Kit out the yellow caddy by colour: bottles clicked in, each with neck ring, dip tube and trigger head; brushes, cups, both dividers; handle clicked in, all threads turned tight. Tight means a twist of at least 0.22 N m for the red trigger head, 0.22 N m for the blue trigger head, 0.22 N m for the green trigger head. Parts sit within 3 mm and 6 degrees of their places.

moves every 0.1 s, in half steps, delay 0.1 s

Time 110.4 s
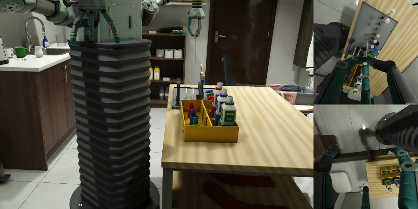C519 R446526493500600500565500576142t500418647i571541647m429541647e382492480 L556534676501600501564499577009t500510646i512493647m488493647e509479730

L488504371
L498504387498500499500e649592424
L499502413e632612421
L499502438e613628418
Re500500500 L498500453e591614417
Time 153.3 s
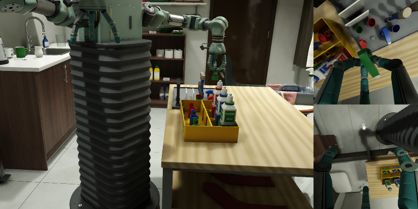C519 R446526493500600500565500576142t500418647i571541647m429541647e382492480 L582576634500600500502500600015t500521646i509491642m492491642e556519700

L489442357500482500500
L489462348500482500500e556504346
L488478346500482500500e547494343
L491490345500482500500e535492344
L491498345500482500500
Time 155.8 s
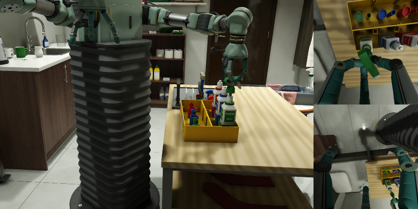C519 R446526492500600500565500576142t500418647i571541647m429541647e382492480 L579570534498600505462495592013t500521646i507491641m494491641e559516600

L500538504502502501500t500481491i491511493m510511493
L498526504502516501500t500482492i492511494m509511493
L495512504500536500500t500483492i493510494m507510494e496494491
L495500502498566499500t500484493i495508496m506509496
L494502503500590500500t500485494i496508497m504508497
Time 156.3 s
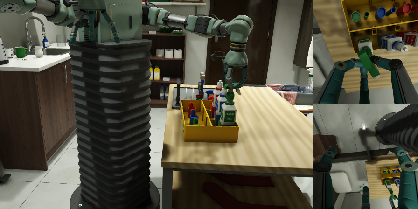C519 R446526493500600500565500576142t500418647i571541647m429541647e382492480 L579576535498600507470493595013t500521646i506491642m494491642e557519598

L493502505500612500500t500486494i497507497
L493502505500628500500t500487495i499507498m503507497
L492502507500636500500t500488495i500506499m502506498
L493502510500640500500t500489496i501505499m501505499
L494502511500640500500m500505499
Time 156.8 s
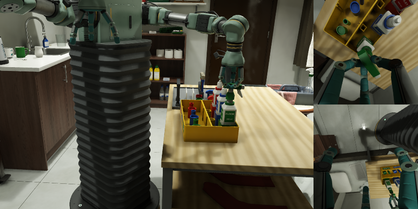C519 R446526493500600500565500576142t500418647i571541647m429541647e382492480 L578576535504600506547493588014t500522647i507491642m493491642e559515600

L494502511500640500500t500490496
L496502511500640500500i501505500m499504499
L498502512500642500500m499504500
L500502512500642500500
L500502512502642501500i500505499m501505499
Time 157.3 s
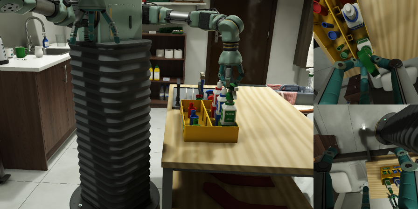C519 R446526493500600500565500576142t500418647i571541647m429541647e382492480 L577576536508600500600492504014t500522647i507490642m493491642e563512606

L503502511502640501500
L504502509500640500500
L505502507500640500500e504498509
L507502508500642500500e503498504
L508502507500642500500i501505500m500504499e500500496
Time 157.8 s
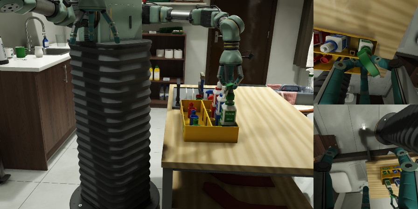C519 R446526493500600500565500576142t500418647i571541647m429541647e382492480 L578576537505600494554493416014t500522647i507490642m493491642e565509611

L507502504500642500500
L506502501500640500500
L506502501500640500500m501505499
L505502498500640500500t500489496i499506499m502505499
L505502498500642500500
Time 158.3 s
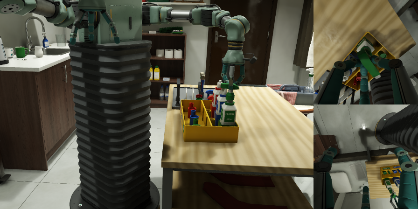C519 R446526493500600500565500576142t500418647i571541647m429541647e382492480 L579576537497600493456493411014t500521646i507490642m493490642e564507610

L502502496500642500500
L502502496500640500500t500490496i501506499m501504499
L500502496500630500500t500492497i503504500m499503500
L497502496500616500500t500493498i505504501m498502501
L496502498501594498500t500494498i505503502m497502501
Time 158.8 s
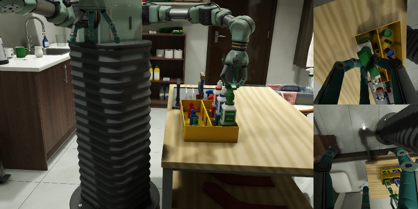C519 R446526493500600500565500576142t500418647i571541647m429541647e382492480 L580577536493600499401493491014t500521647i507490642m493490642e561505603

L497502501501570498500m498502501
L497502501500542500500i505503502m497501501
L498502504500520500500t500495498i505503501
Lt500496498i506502501m496500501
Lt500497499i506502502
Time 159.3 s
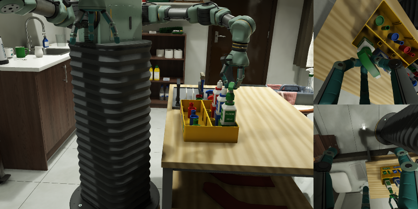C519 R446526493500600500565500576142t500418647i571541647m429541647e382492480 L580577535493600502408493539017t500522647i509489643m491490643e559505599

Lt500495498i502504500m501502499
Li499504499m503503499
Lt500498499i499501499m501501499
L498498504t500501500i500499500m499499500
L498496504t500502500i502499500m498498500
Lt500503500i503498500m496498500
L500492504t500504500i505498500m496498500
L500488504t500508500i512496502m488496502
